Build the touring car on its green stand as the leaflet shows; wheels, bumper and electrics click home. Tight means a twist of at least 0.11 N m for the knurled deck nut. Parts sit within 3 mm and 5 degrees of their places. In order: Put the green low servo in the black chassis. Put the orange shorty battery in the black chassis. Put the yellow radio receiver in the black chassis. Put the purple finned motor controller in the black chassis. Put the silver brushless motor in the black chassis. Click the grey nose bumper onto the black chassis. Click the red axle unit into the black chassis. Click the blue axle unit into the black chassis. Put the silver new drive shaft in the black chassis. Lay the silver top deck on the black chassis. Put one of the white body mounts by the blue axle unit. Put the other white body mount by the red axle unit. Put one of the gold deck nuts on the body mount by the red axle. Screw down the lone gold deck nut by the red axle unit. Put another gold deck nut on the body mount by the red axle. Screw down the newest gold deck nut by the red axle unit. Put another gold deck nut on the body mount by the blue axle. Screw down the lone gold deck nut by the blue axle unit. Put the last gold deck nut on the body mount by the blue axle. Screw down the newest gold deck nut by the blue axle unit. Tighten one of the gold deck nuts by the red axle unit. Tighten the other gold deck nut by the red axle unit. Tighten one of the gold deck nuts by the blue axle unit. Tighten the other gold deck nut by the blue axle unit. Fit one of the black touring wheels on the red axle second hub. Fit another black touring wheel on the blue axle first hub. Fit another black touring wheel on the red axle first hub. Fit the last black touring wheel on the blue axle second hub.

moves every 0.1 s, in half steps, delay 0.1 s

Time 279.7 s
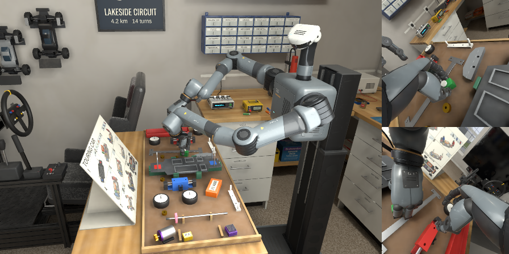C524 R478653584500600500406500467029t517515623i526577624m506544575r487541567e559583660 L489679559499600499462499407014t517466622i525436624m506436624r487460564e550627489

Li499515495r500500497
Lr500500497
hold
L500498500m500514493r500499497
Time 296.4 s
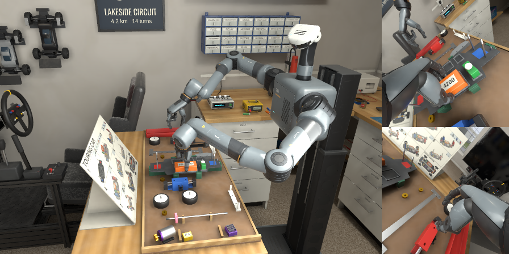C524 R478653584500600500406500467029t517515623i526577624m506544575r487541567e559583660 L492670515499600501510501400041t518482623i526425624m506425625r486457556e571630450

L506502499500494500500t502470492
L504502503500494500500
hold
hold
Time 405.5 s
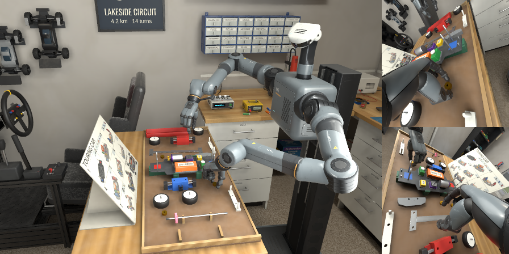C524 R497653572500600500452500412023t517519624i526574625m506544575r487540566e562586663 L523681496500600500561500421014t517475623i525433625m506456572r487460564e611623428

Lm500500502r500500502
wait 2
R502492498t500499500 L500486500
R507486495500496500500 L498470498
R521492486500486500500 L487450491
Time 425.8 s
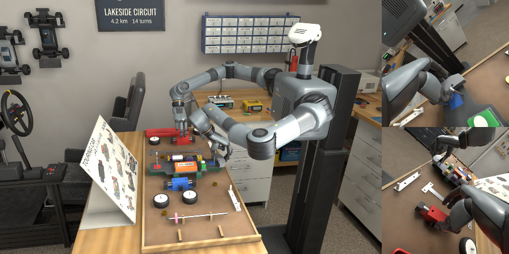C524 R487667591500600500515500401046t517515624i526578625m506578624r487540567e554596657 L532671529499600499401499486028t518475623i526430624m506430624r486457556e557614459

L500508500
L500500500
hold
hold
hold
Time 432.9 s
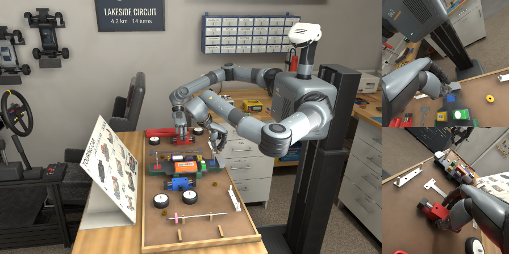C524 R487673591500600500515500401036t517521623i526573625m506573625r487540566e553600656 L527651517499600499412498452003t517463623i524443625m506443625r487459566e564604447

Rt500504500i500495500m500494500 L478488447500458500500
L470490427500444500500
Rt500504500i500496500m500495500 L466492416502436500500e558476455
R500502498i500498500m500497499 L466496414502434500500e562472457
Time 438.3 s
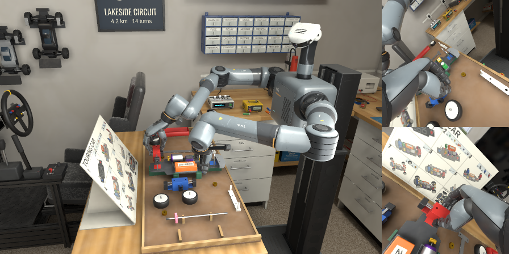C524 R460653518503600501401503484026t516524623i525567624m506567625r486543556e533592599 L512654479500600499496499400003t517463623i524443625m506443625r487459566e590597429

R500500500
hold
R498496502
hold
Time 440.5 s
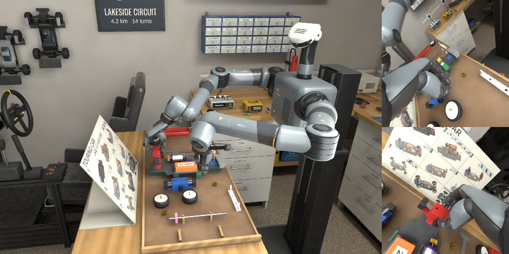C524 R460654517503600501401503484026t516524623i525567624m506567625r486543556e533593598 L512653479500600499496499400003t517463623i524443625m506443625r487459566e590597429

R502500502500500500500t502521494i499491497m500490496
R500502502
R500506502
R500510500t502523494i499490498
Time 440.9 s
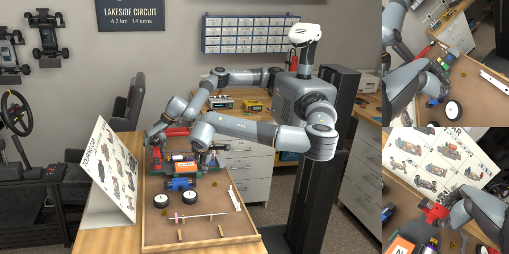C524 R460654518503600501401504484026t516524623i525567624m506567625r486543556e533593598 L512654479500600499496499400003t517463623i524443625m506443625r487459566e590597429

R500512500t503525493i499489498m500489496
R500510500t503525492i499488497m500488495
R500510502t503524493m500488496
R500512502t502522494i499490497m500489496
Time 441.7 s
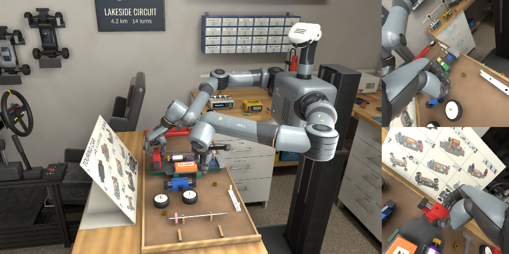C524 R460659518503600501401504484026t516524623i525567625m506567625r486543556e533596598 L512654479500600499496499400003t517463623i524443625m506443625r487459566e590597429

R500510500t502517496
R500510500
R500510500t502519496m500491497
R500512500
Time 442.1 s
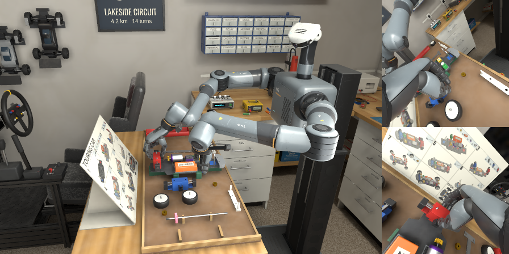C524 R460661518503600501401503484027t517524623i525567625m506567625r486543556e533597598 L512654479500600499496499400003t517463623i524443625m506443625r487459566e590597429

R500512500
R500510502
R500510502t502518495m500492497
R500508500t502517495i500493498
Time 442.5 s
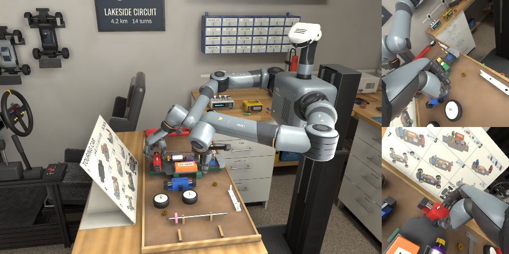C524 R460664518503600501401503484027t517524624i525567625m506567625r486543556e533598598 L512654479500600499496499400003t517463623i524443625m506443625r487459566e590597429

Rt502516496m500493497
Rt502515496
Rt502519495i500492498m500491497
Rt502523493i499490497m500489496
Rt502525493i499489497
Rt502523493
R500500500t501511498i500495499m500495499
Rt500499500i500501500m500500501
Rt500499500m500501500
Rt500498500i500502500m500502500
Rt500498500i500502500m500502499
Rt500497500i500503500m500504500
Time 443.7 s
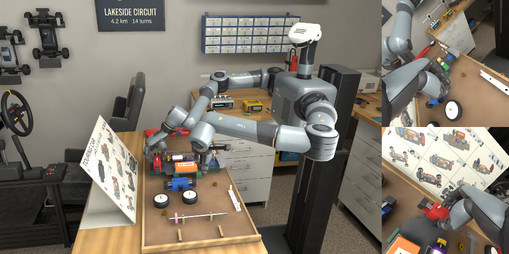C524 R460665518503600500401503484031t516521624i526569625m506569625r486543556e533599597 L512654479500600499496499400003t517463623i524443625m506443625r487459566e590597429

Rt500496500i500503500
hold
Rt500499500m500501500
Rt500501500i500501500m500502500r500499503
Ri500501500r500499505
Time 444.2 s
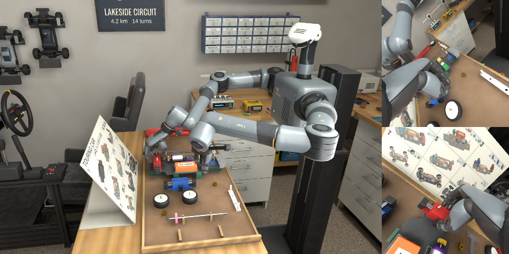C524 R460665518503600500401503484038t516518624i526572625m506572625r486543556e533599597 L512654479500600499496499400003t517463623i524443625m506443625r487459566e590597429

Rt501502500i500501500m500501500r500500506
Rr500499506
hold
hold
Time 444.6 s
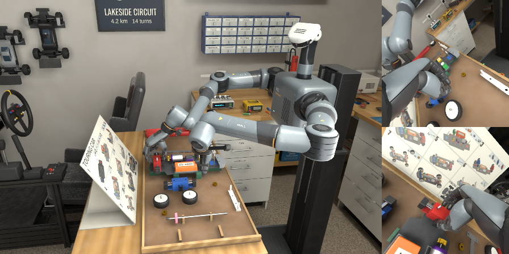C524 R460665518503600500401503484038t517519624i526573625m506574625r487542563e533599597 L512654479500600499496499400003t517463623i524443625m506443625r487459566e590597429

R500492502r500499501 L498494502t500506500i501494500m500494500
R500482502 L495484503t500512500i501489500m500489500
R502460502r500500501e500472508 L479486512500494500500t500517500i502484500m500484500
R503440505500496500500r500500501e499464516 L459498522500488500500t500517500i502484500m500484500
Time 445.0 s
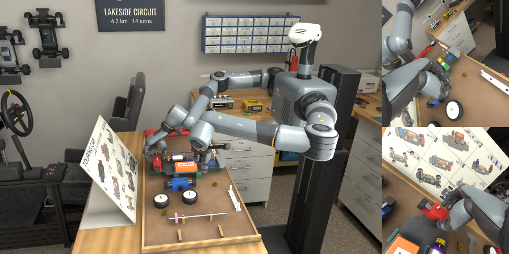C524 R460663518503600500401503484037t517520624i526573625m506574625r487540565e533598598 L511652479500600499496499400012t517467624i525438625m506438625r487459566e590596429

R508438520500486500500e498462538 L436520534500484500500
R512454539500472500500r500500501 L418538545500482500500m500494500
R519476559500456500500 L417552547500480500500
R526498573500444500500 L429556541500482502500i500499500
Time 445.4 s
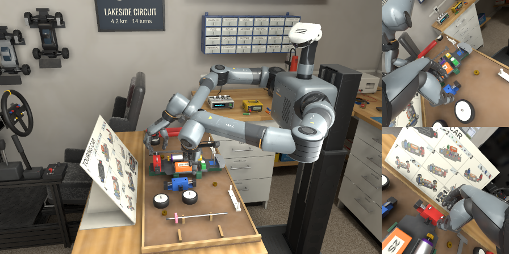C524 R462652522502600501404502473037t517520624i526573625m506574625r487540566e532591606 L498656485501600500507500400044t517483624i526423625m506423625r487459566e580601434

R532516582500438500500 L454550527500488502500
R534526584498436500500e527502599 L479538512
R534534584498434500500e530502586 L493524503
R532542584498434500500
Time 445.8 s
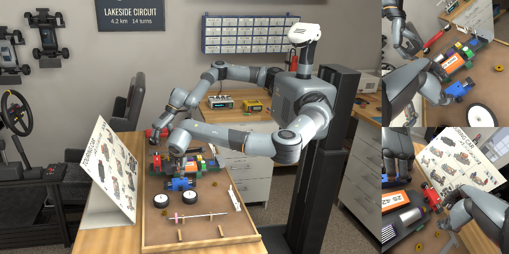C524 R469654541501600501428501431037t517520624i526573625m506574625r487540566e538590633 L487667492501600499516499401046t517484624i526422625m506422625r487459566e571608441

R532548584498434500500
R532554584498434500500
R529556577498440500500
R525556566498448498500
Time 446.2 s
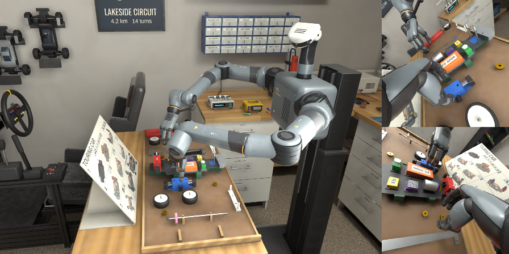C524 R474663556499600501463500407037t517520624i526573625m506574625r487540566e543594642 L487667492500600499516499401046t517484624i526422625m506422625r487459566e571608441

R517548546500464498500
R510538522500480498500
R504524509
R502510502500498500500
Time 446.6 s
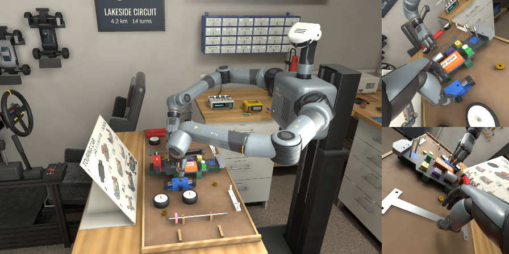C524 R478673567499600500490500400037t517520624i526573625m506574625r487540566e545602645 L487667492500600499516499401046t517484624i526422625m506422625r487459566e571608441

hold
hold
L498516498500498502500
L497530495
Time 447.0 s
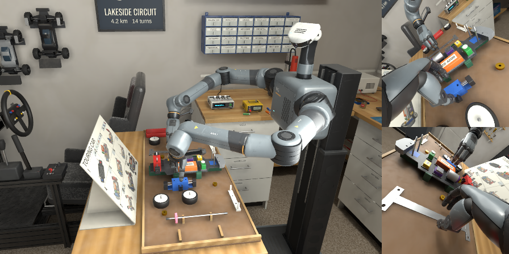C524 R478674567499600500491500400037t517520624i526573625m506574625r487540566e545602645 L487667492500600499516499401046t517484624i526422625m506422625r487459566e571608441

L498530498498498500500
R500500500 L500520500
L502510502500500500500
hold
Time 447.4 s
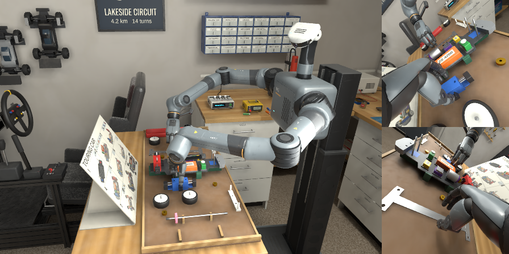C524 R478674567499600500491500400037t517520624i526573625m506574625r487540566e545602645 L487673491500600499517499401046t517484624i526422625m506422625r487459566e571610441

L500500500
Lt500497500i500503500m500503500
Li500502500m500502500
Lt501489499i500506499m500506499r500500498
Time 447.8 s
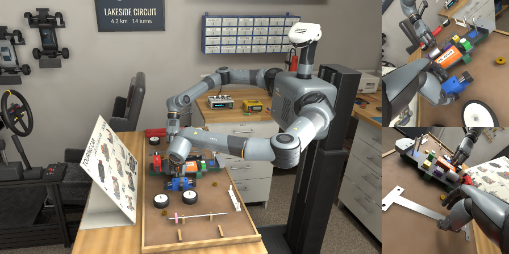C524 R478674567499600500491500400037t517520624i526573625m506574625r487540566e545602645 L487673491500600499517499401043t517483624i526423625m506423625r487459566e571611441

Lt500496500i500504500m500503500r500500501
Lt500492499i500505499m500505499r500500499
Lt501484496i499509498m500509497r500500497
Lt500502500i500499500m500500501r500500501
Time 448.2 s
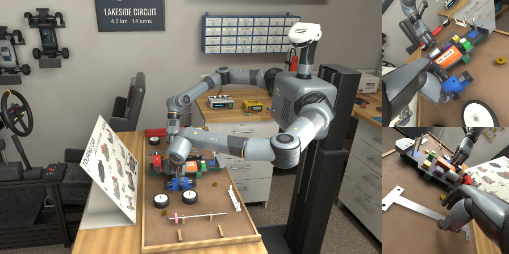C524 R478674567499600500491500400037t517520624i526573625m506574625r487540566e545602645 L487673491500600499517499401031t517476623i526429624m506428624r487459566e571611442

L500502500m500498501
L500504500t500500501i500499501m500500501r500500502
L500506500t501488498i500506499m500506498r500500498
Lt502477494i499511498m500511496r500500497
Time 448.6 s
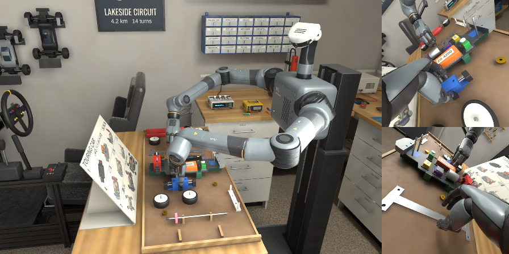C524 R478674567499600500491500400037t517520624i526573625m506574625r487540566e545602645 L487674491500600499517499401032t517477623i526428625m506428625r487460567e571611442

Lt502475492i499513497m500512496r500500497
Lm500512496r500500497
Lr500500497
Li499512497m500512496r500500497
Lr500500497
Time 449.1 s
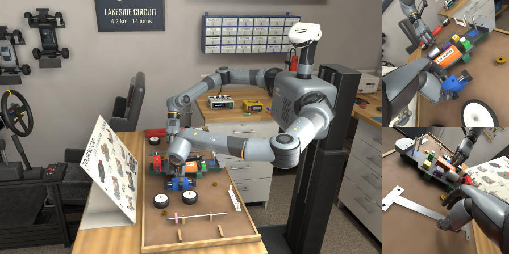C524 R478674567499600500491500400037t517520624i526573625m506574625r487540566e545602645 L487674491500600499517499401026t517473623i526430624m506430624r487460562e571611442

hold
Lr500499497
Rt500497501i501505501m500496497
Rt499487501i501515502m500483487
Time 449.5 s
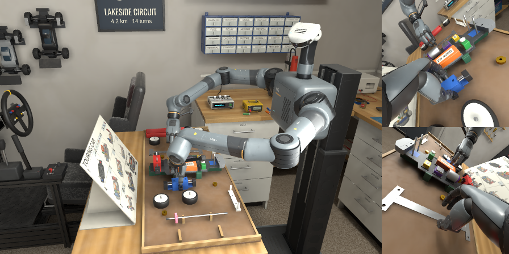C524 R478674567499600500491500400037t517520624i526573625m506574625r487540566e545602645 L487674491500600499517499401026t517473623i526430624m506430624r487459558e571611442

Rt499476500i502525500m500475472 Lr500499499
Rt500472498i502525498m500475459
Rt501478497i502518497m500488466
Rm500495481
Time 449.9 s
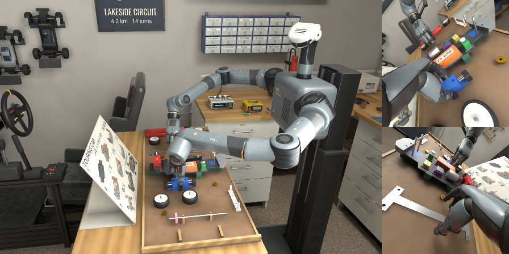C524 R478674567499600500491500400057t516499624i528596626m506549598r487540566e545602645 L487674491500600499517499401026t517473623i526430624m506430624r487458557e571611442

Rm500498493
Rm500499496
Rt500502501i499493502 L500498500
Rt500508502i499487502 L500486500
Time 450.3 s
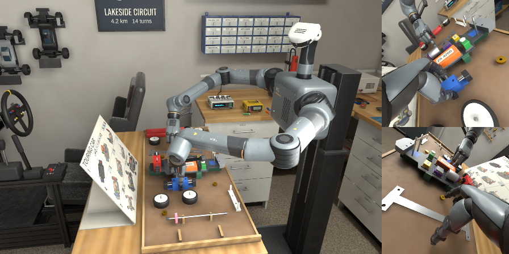C524 R478674567499600500491500400071t517487622i529606624m506543577r487540566e545602645 L487674491500600499517499401026t517473623i526430624m506430624r487458557e571611442

Rt500511502i499485500m500500499 L504470503500502500500
Rt499511501i499489497 L514446513500516500500
Rt499511498i499491491 L527428528500534500500
Rt500510493i500489485 L540424543500552500500
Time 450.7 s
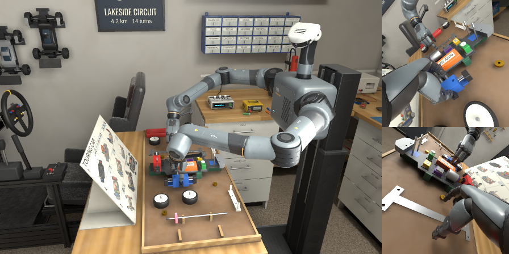C524 R478674567499600500491500400053t517497624i527589624m506544575r487540566e545602645 L488668492500600499512499401026t517473623i526430624m506430624r487458557e571609441

Rt500511488i499489487 L551434553500564500500
Rt500511486i499490492 L556444558500570500500e471480523
Rt500511490i500496498 L555450560498570498500e468478528
Rt500511494i499496499 L555456560498570498500
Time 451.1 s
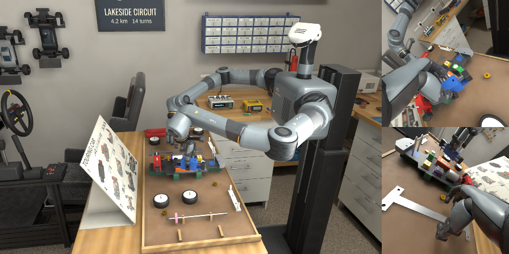C524 R478674567499600500491500400032t517512613i527576609m506544575r487540566e545603645 L498654502499600499469499405026t517473623i526430624m506430624r487458557e567605444

Rt501500500 L557462561500572498500
Rt500504499i499491498m500500498r500500498 L558466559500572500500
Ri500498500m500500499r500500501 L556470558500572500500
Rt500505498i500497499r500500499 L556476558498570498500e467478542
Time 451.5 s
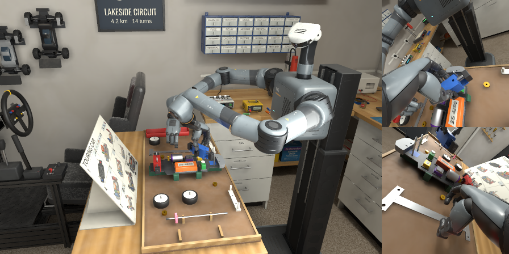C524 R478674567499600500491500400022t517518609i526571608m506544575r487540566e545602645 L509646515498600499426498433026t517473623i526430624m506430624r487458557e561603451

Rt501510497i500493497m500500498r500500498 L554486556498566498500e469464541
Rt500499500i500501501m500500501r500500501 L545502548500556500500e475464534
Rt500499501 L536516536500544500500e482482527
Rr500500502 L521524518500524498500e491502516
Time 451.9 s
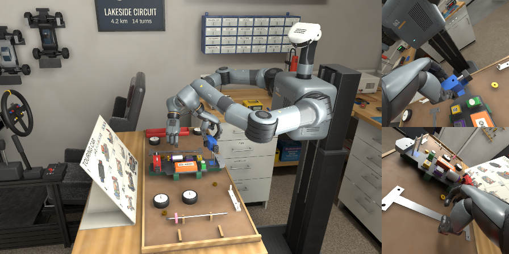C524 R478675567499600500491500400011t518526606i526565606m506544573r487540565e545603645 L520643526498600499403498474026t517473623i526430624m506430624r487458557e554597459

L509526508500510498500e494508507
L502518500
L498504500
hold
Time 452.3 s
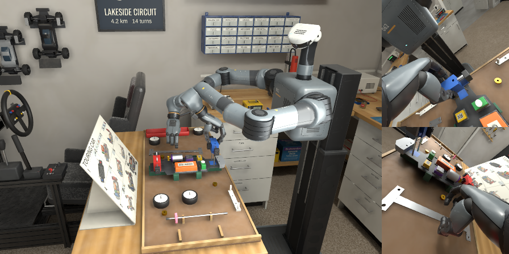C524 R478675567499600500491500400017t517523608i526570609m506544575r487540567e545603645 L523648529499600499401499486026t517473623i526430624m506430624r487458557e553598462

hold
hold
hold
hold
L502504498498502502500
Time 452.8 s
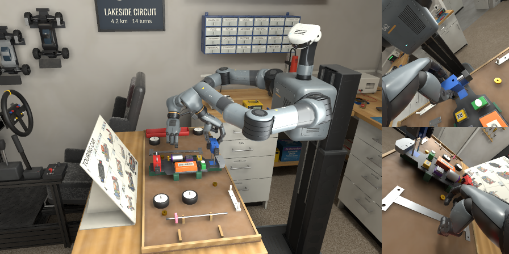C524 R478674567499600500491500400017t517523608i526570609m506544575r487540567e545603645 L523648529499600499401499486026t517473623i526430624m506430624r487458557e553598462

L505506495
L503508496
L500510498
L500512500
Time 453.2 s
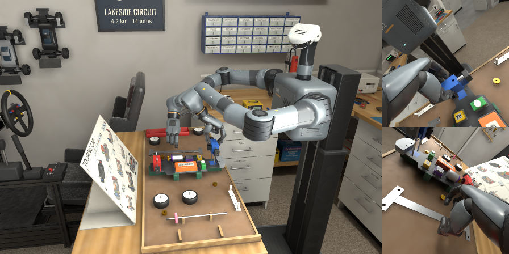C524 R478674567499600500491500400017t517523608i526570609m506544575r487540567e545603645 L523649528498600498401498487026t517473623i526430624m506430624r487458557e553598461

L500510500
L500508500
L502510500
L502510500
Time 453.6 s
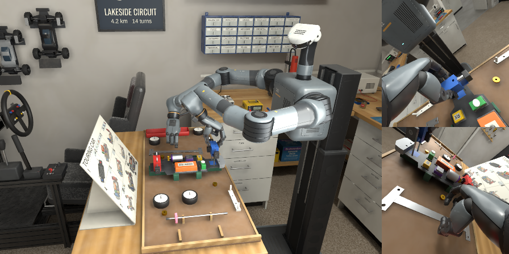C524 R478674567499600500491500400017t517523608i526570609m506544575r487540567e545603645 L523652528499600498401498487026t517473623i526430624m506430624r487458557e553599461

L500510500
L500510500
L500498500
Lt504477493r500499499
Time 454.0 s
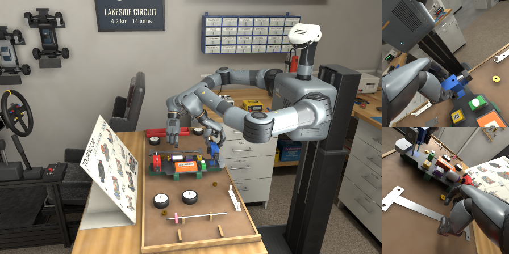C524 R478674567499600500491500400017t517523608i526570609m506544575r487540567e545603645 L523653528498600498401498487026t517473623i526430624m506430624r487458557e553600461

L500500500
hold
hold
hold
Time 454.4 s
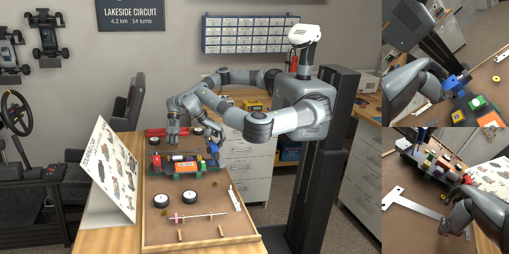C524 R478675567499600500491500400017t517523608i526570609m506544575r487540567e545603645 L523653528498600498401498487026t518473623i526430624m506431624r486457556e553600461

hold
L500502498
hold
L502502498
L504504501
L504504503
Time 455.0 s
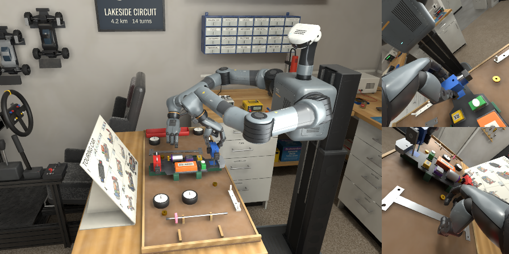C524 R478674567499600500491500400017t517523608i526570609m506544575r487540567e545603645 L523653528498600498401498487026t518473623i526430624m506431624r486457556e553600461

hold
L501504504500500500500t502476492m500511497
L499504504
L498504502
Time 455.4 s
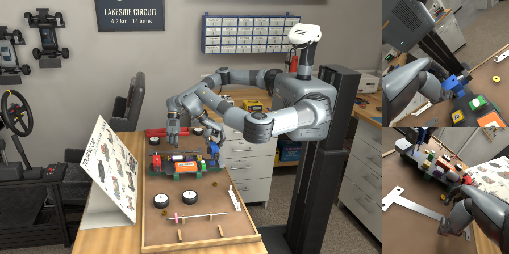C524 R478674567499600500491500400017t517523608i526570609m506544575r487540567e545603645 L523653528498600498401498487026t518473623i526430624m506431624r486457556e553600461

L496500499
L499500496
hold
L501500496
